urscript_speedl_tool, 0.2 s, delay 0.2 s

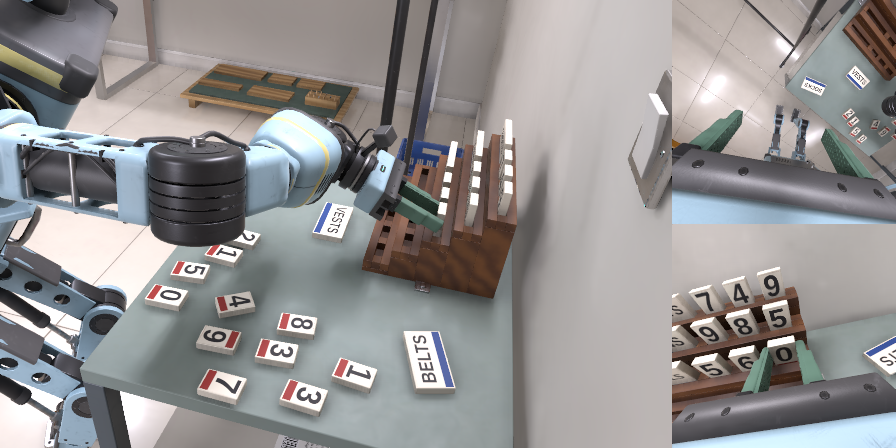R 192 488 732, 90 38 -22, -24 0 -97, 33. L -115 210 1113, 0 100 0, 21 0 -98, 110. Base. Camera 594, 5 58 82, 100 -8 0

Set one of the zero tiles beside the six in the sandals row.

speedl(in_tool([0.000, 0.000, 0.000, 0.00, 0.00, 0.00]), a=5) # right
rq_move(255) # right
speedl(in_tool([0.000, 0.000, 0.000, 0.00, 0.00, 0.00]), a=5) # left
rq_move(0) # left
set_base([0.000, 0.000, 0.00])
